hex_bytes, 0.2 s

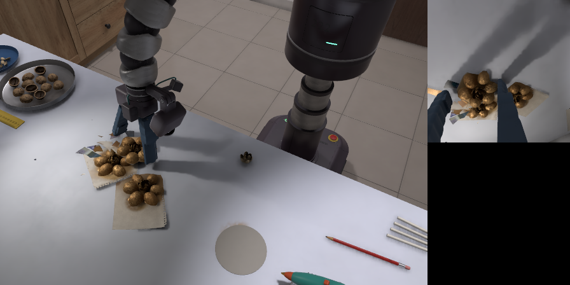R -162 696 541, -2 98 -21, 73 -13 -67, 116. Camera 718, 0 76 65, 100 0 0

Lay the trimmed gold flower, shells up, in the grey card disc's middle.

80B7E484B7FC8108020D4
